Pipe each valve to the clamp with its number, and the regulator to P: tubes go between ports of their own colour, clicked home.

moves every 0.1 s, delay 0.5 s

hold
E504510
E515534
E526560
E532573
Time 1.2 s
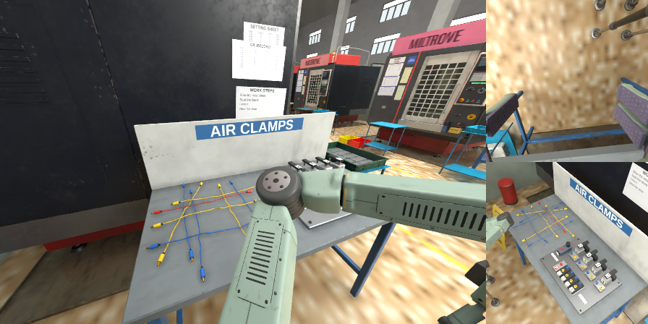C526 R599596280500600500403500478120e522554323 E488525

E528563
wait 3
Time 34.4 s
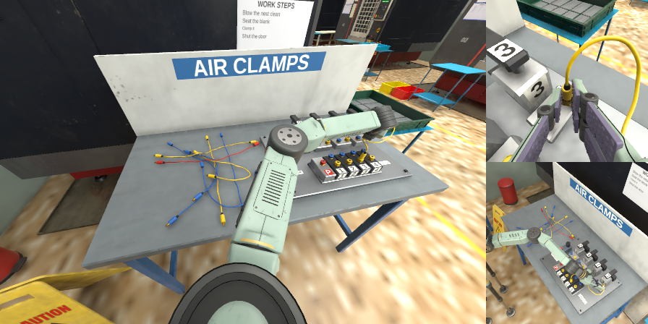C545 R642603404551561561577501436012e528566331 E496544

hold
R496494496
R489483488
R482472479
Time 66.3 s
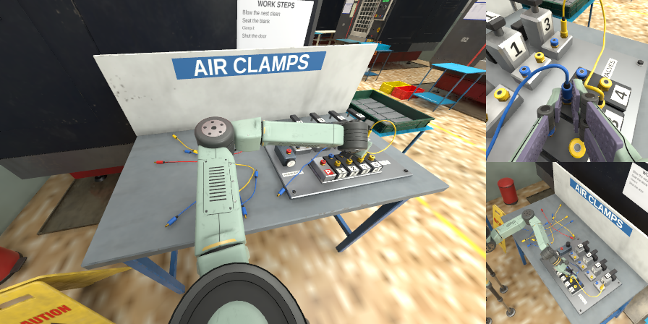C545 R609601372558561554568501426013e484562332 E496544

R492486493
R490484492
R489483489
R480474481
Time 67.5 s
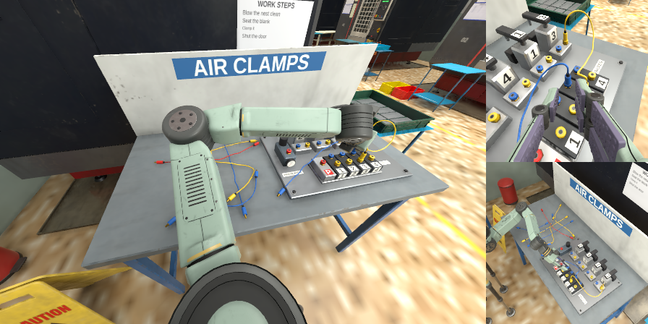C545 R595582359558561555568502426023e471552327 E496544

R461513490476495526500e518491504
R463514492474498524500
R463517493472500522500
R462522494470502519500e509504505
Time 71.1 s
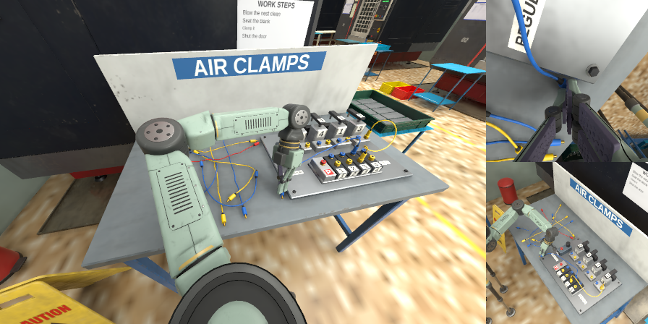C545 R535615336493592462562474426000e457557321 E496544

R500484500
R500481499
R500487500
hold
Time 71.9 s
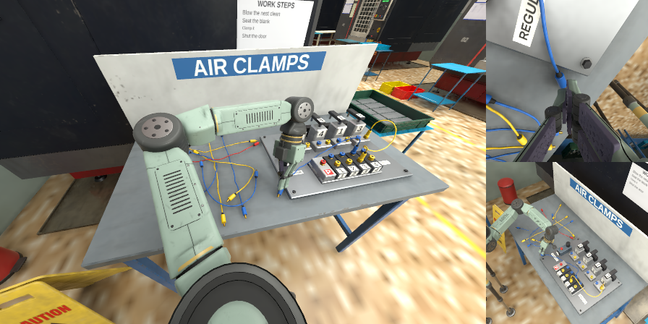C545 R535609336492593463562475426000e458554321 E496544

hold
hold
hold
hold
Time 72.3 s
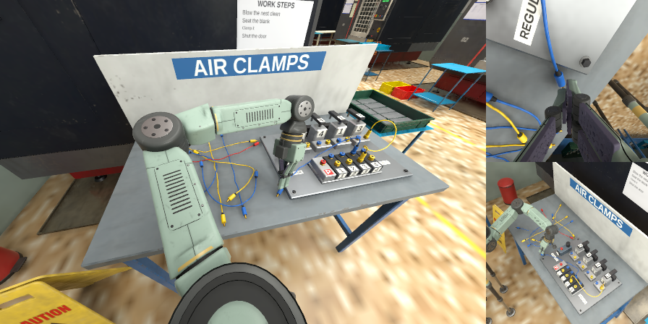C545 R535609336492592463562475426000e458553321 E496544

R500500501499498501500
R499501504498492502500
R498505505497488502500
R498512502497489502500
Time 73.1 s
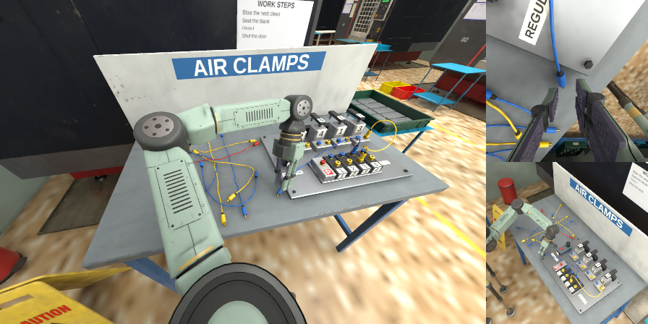C545 R535609337493592460568475431024e458553321 E496544

R500508500500500500476
hold
hold
R499508500501500502500
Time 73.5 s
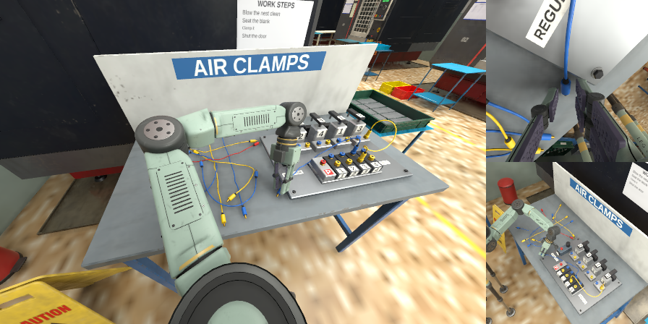C545 R534614337495590458574475438024e457556321 E496544

hold
hold
hold
hold
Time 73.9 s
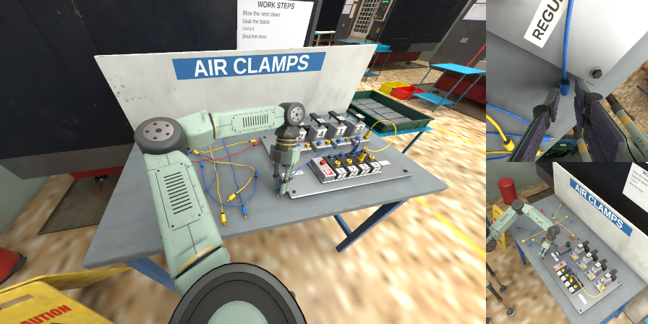C545 R535614337497590457574473438018e457556321 E496544

R499502501
R498497501
R499491501
R500483500
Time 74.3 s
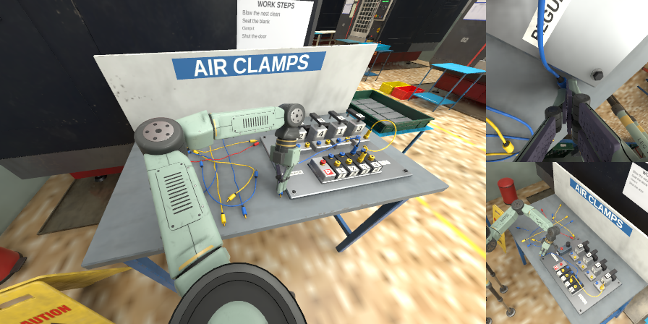C545 R534615337497590457574473438000e457556321 E496544

R500481500
R500489500
hold
hold
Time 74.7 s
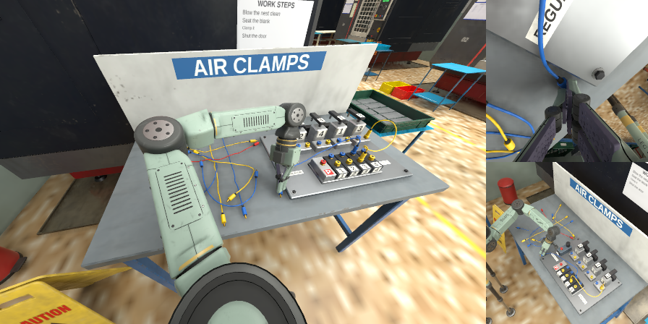C545 R534614337495591458574475438000e457556321 E496544

R500500500
R500500500500500500523
hold
hold
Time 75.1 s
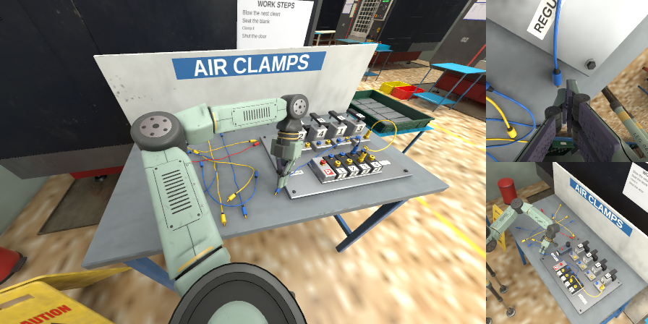C545 R534608337495591458574475438000e457553320 E496544

hold
hold
hold
R500501501
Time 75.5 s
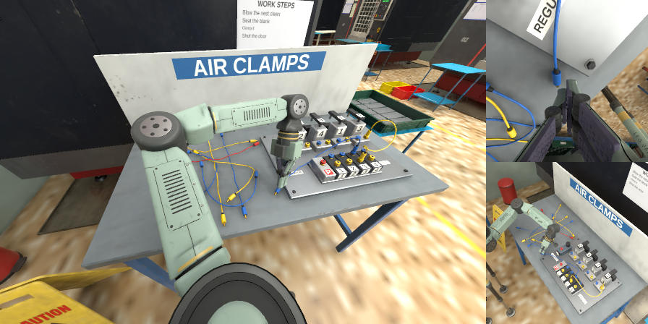C545 R534608337495591458574475438000e457553320 E496544

R499503506499501501500
R498507510497502502500
R498513507
R498517501
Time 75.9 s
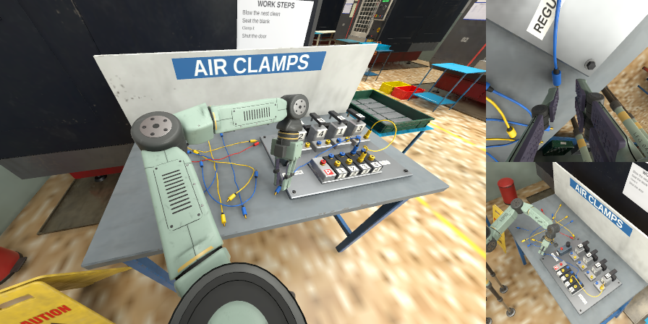C545 R534608337495591458574475438023e457553320 E496544

R499514498
R500510499
R500509499
R500510499500500501477
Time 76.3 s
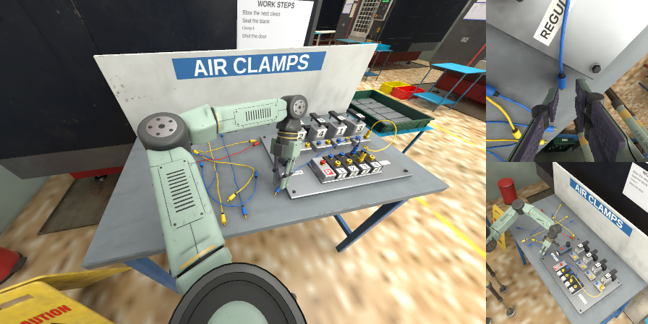C545 R534611340493589456574475437023e459554321 E496544

hold
hold
hold
hold
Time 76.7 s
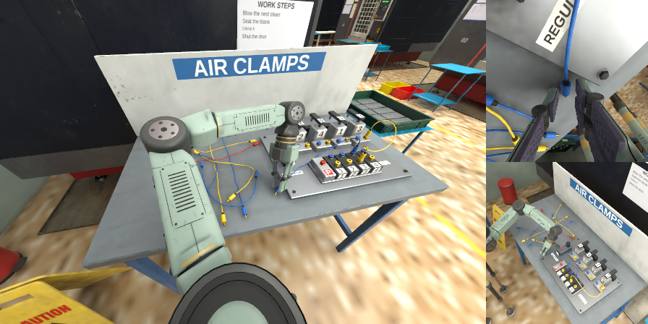C545 R533614340494589456573474437023e459557323 E496544

hold
R501500501
R501495501
R501490501
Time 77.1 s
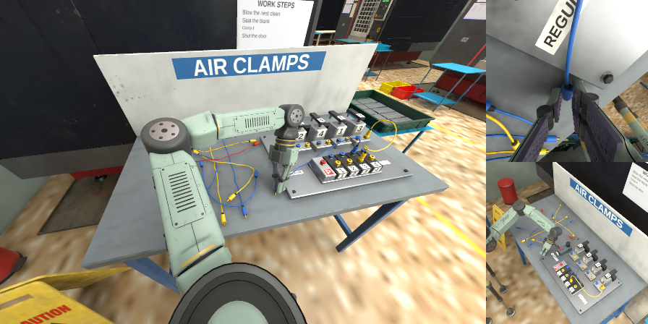C545 R533617339493589455573474437013e458557322 E496544

R501483500
R500481500
R500487500
R500495500
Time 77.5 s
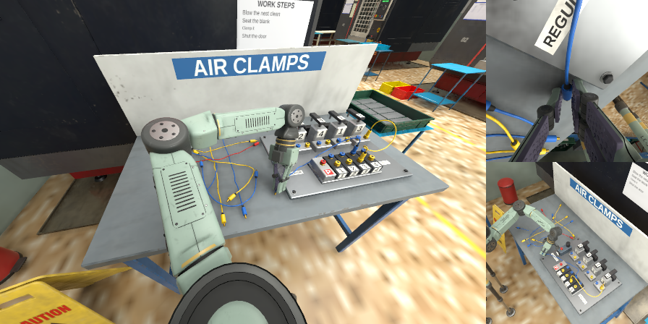C545 R533617339493589456573475437012e459557322 E496544

hold
R500500500
R500497500
R501484501501500499500
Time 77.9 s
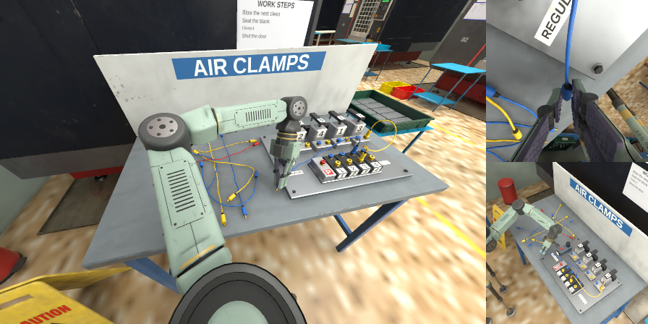C545 R533610339493590456573475437012e459554322 E496544

R504469503503500498500
R510453506506500495500
R517445510509500493500
R525444516512500492500
R533449520514500491500
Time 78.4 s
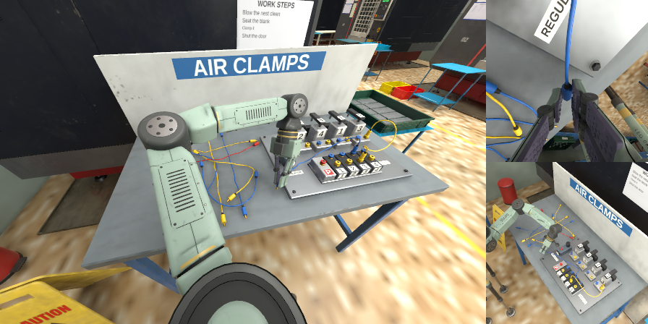C545 R533608339493589456573475437012e459553321 E496544

R542457525516499489500
R548467529517499488500e525496509
R551478532518499488500e525505512
R554486534519499487500e525511514
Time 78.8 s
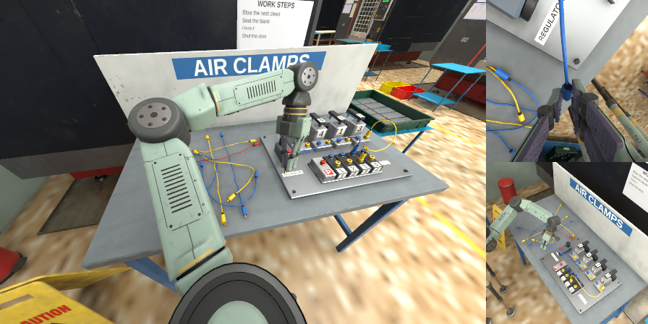C545 R539588343500594466572476434012e461545319 E496544

R558491536520499485500e524514514
R558496536520499485500e521512512
R558500536520498485500e519510509
R557501536520498485500
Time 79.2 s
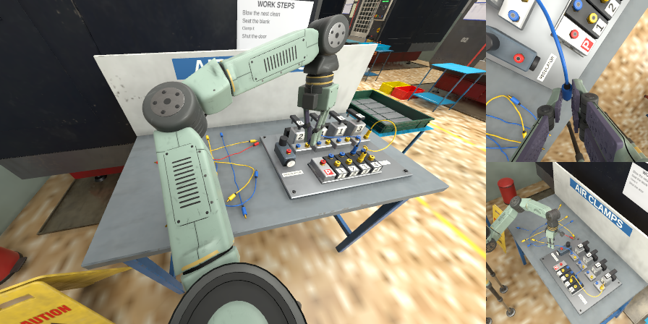C545 R556571354515598488569481430012e470538320 E496544

R557503536519499485500
R557504536518499486500
R557505535517499487500
R556506535516498488500
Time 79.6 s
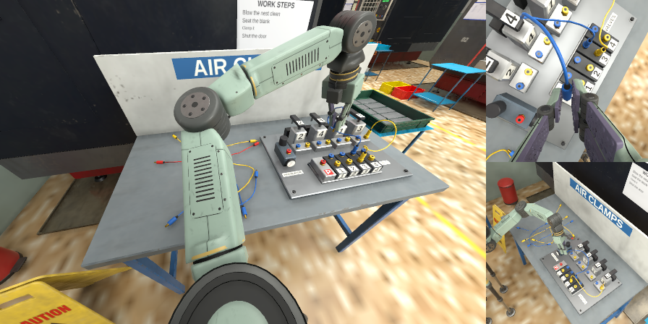C545 R580568369533593515567488427012e481543326 E496544

R555509535515498489500
R553514533513499490500
R540522524509500492500
R525528515506500495500
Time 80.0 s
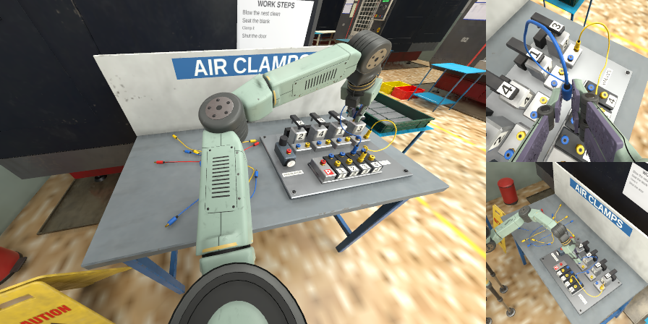C545 R604568384550578538567494426012e491546329 E496544

R512528509504500497500
R505522503
R501513501
hold
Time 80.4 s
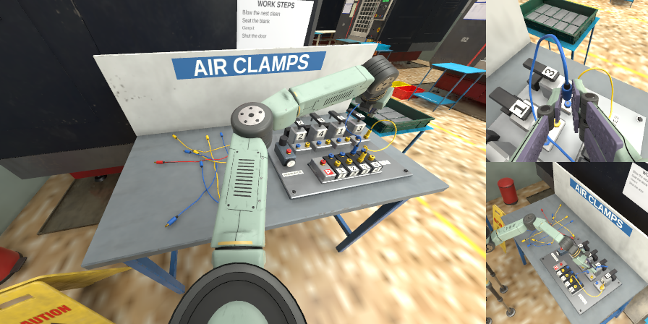C545 R626572398559562552567498426012e507552332 E496544

R500501500
hold
hold
R499509499
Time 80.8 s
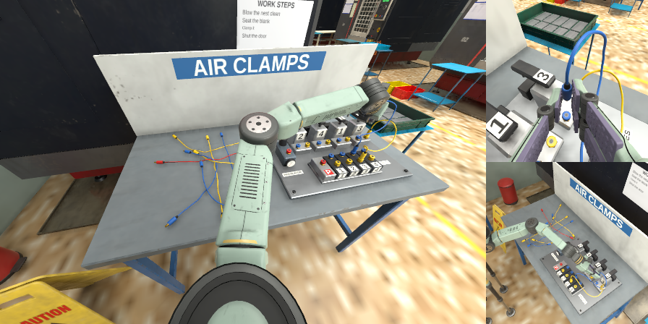C545 R631582401561557555567499426012e511559333 E496544

R498518498501500500500
R497522498
R498521497
R498520498
R499521500
R501518502
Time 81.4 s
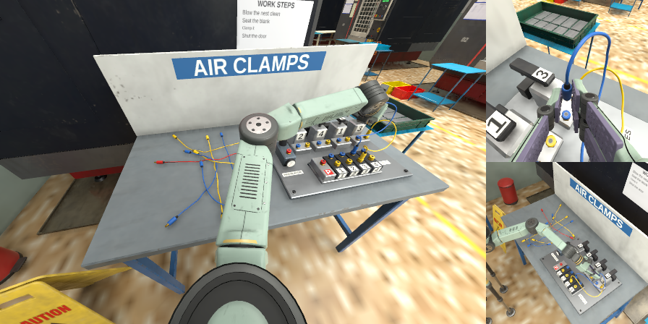C545 R631584401561557555567499426012e511560333 E496544

R503513502
R503509502
R501507502
R500509501
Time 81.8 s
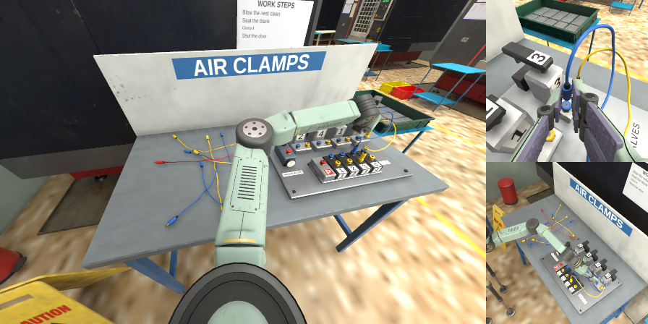C545 R630593400561557555567500426012e508564334 E496544

R500510500499500501500
R500514500498499502500
R500516500497499503500
R500516500
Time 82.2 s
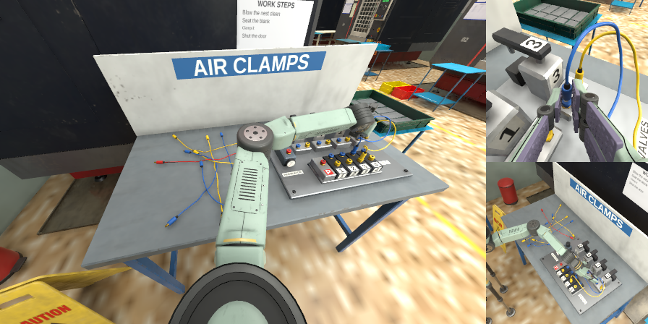C545 R631599401561557555567500426012e509568335 E496544

R500513500
R499504499499500501500
R499498499500500500500
R499497499
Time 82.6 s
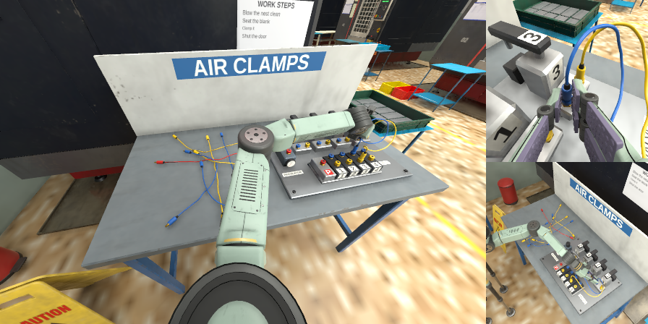C545 R631602402561557555568500426012e510569335 E496544

R500496499
hold
hold
R500500500
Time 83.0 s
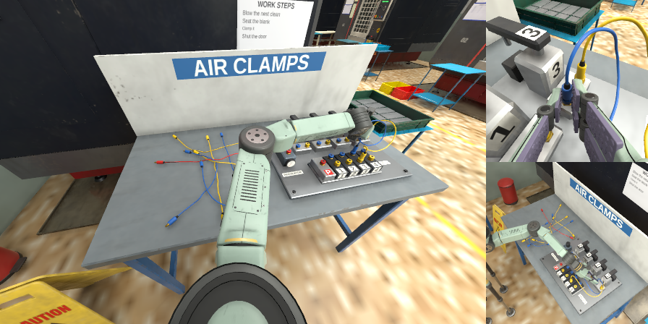C545 R631603402560558555568500427012e510569335 E496544

hold
hold
hold
R500500500500500500510
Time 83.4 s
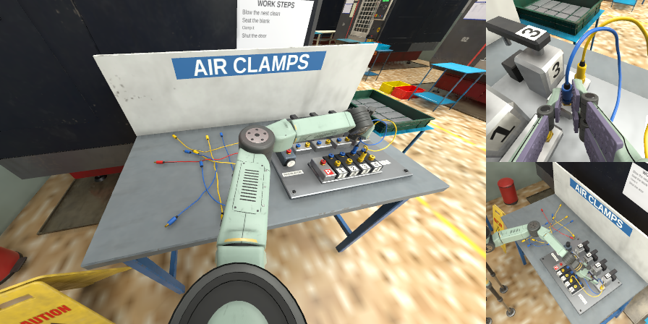C545 R631603401560558555568500427012e510569335 E496544

hold
hold
hold
hold
hold
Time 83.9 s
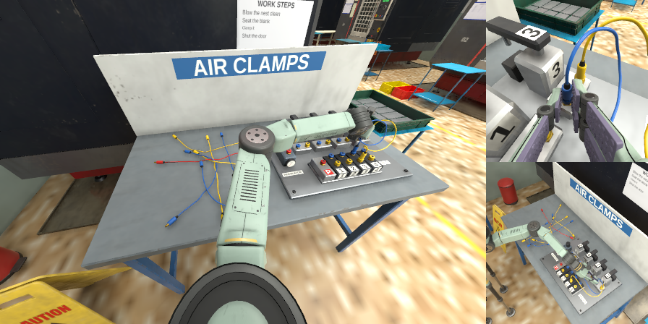C545 R631603402560558555568500427012e510569335 E496544

R496495497
R488484490
R480473482501500499500
R472466475
R470463474
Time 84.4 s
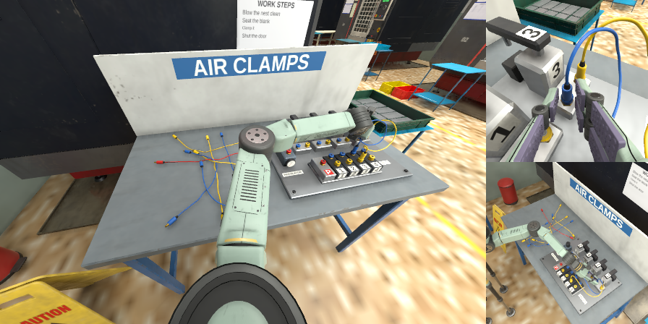C545 R631603402560558555568500427023e510569335 E496544

R473460477
R477458480
R475452479
R468448478500501502500
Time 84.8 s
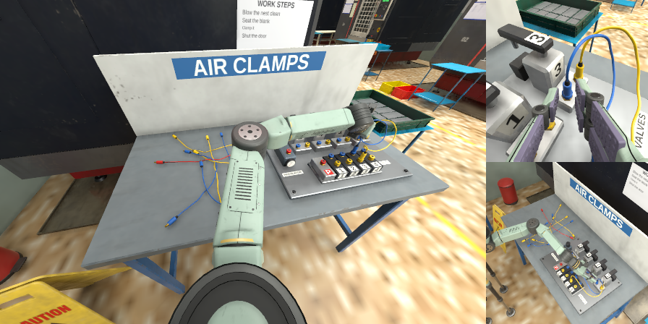C545 R626597397560557556568500427023e504566335 E496544

R462449477503502506500e472476487
R455460479506504511500e470484487
R444479483509506517500e463491486
R435497487510507521500e458501486
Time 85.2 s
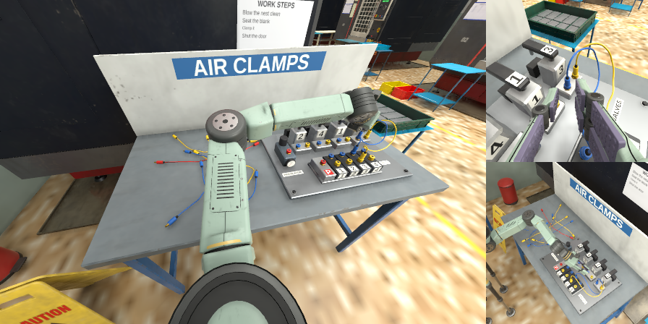C545 R615580387561557556568500427023e491556332 E496544

R433509491511509524500e457503484
R433514493511511527500e458498479
R432516493511513531500
R432516492509515533500
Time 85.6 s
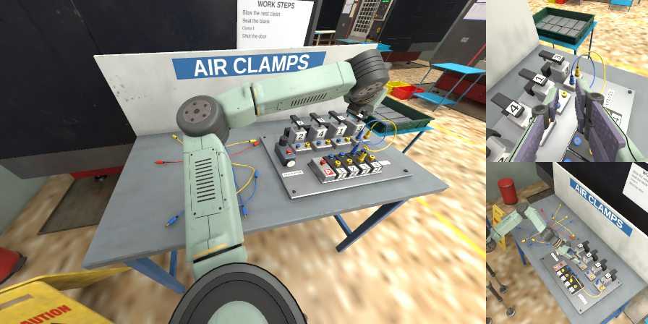C545 R600560378558559557565509425023e478547327 E496544

R432517493507517535500e467497475
R433517494504518534500e472509482
R434517495501519534500e473510482
R435517495499520534522e475503478
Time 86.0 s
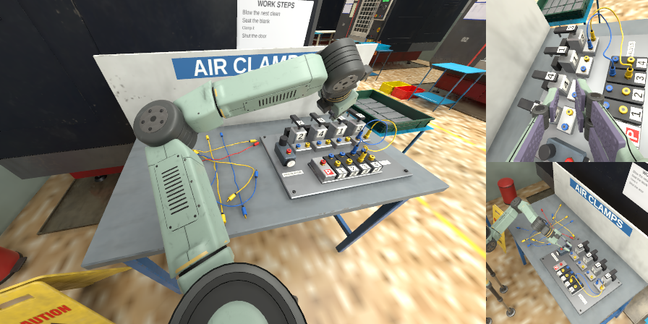C545 R572562373544566561547541422022e460546319 E496544

R434517494497522534500
R433518494494523532500
R432519495491523530500
R432520495489523528500
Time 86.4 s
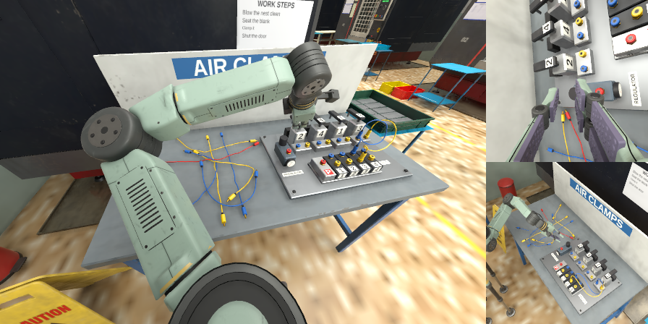C545 R544568369524576560502562421023e445546309 E496544

R433521495488523526500
R434522495488522522500
R435524495487520519500
R439525495488518516500
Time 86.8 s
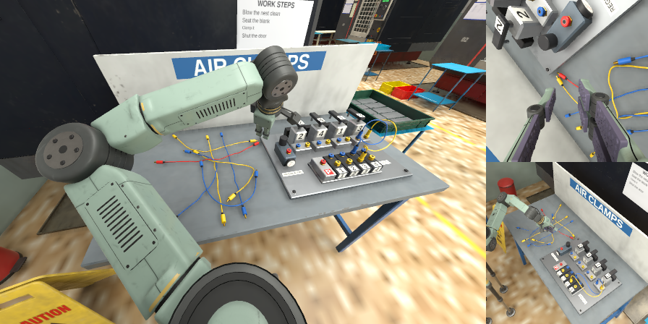C545 R516575367504585553451548427035e434547298 E496544

R449525495490514512500e487513481
R461524496492510509500e490512486
R475522498494506506500e494510493
R487517500497504503500e497507497
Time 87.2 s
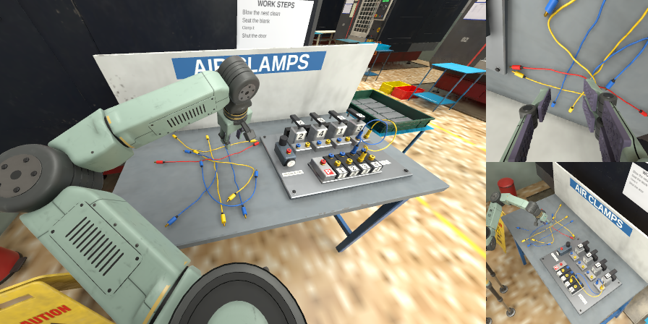C545 R488584364487590541417513445044e426550287 E496544

R495510500
hold
R500500499500500501500
R500499500
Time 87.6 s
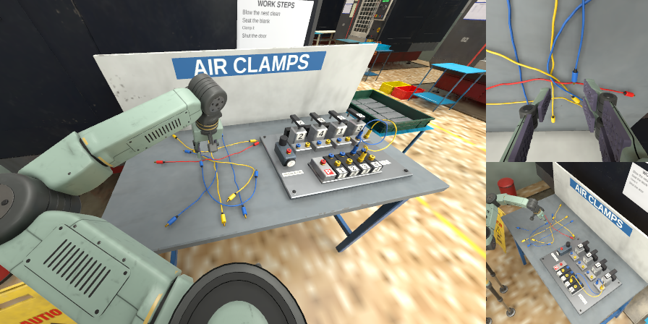C545 R466595362478593530407490465045e420555278 E496544

R499502503502500502479
R495509510506499507500
R493516514511500511500
R493522515514504513500
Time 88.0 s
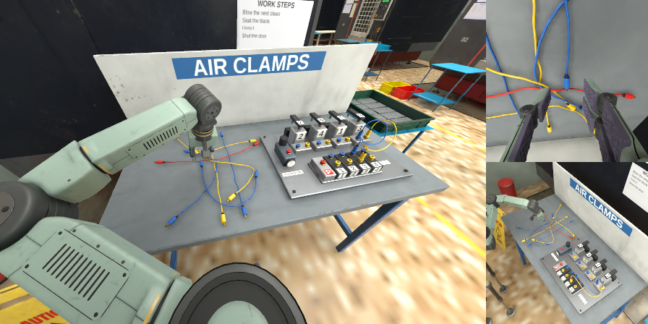C545 R462600362477593529406486469045e419557276 E496544

R493525512513506511500
R495525509509505507500
R497521506
R498515504
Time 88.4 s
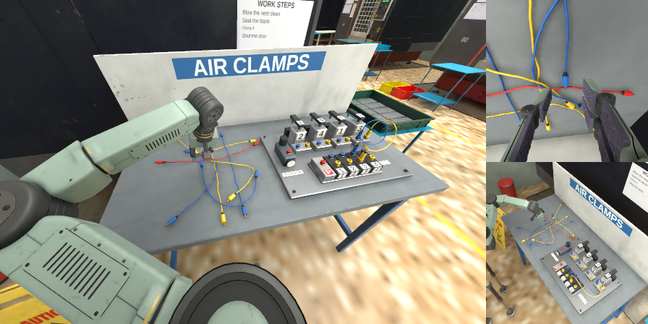C545 R461601364472590532407482467039e419557277 E496544

R499511502
R499506501
R500503500500500500476
hold
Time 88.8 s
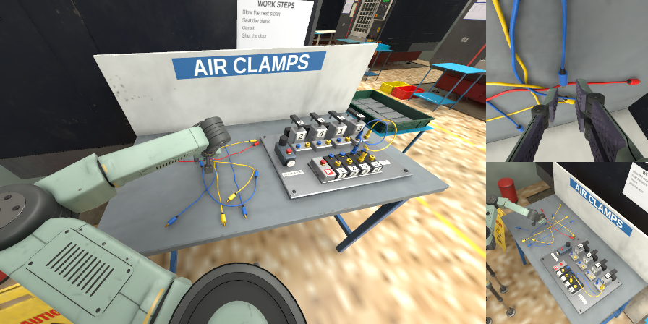C545 R459611369461579548408474469024e418560276 E496544

hold
hold
hold
hold
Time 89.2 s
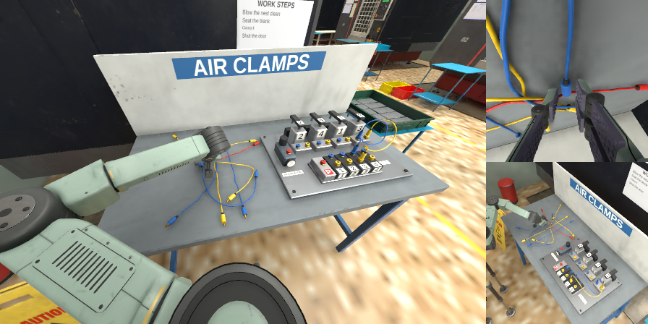C545 R458616370461578549408474470023e418562277 E496544

hold
hold
R500498500
R500494500
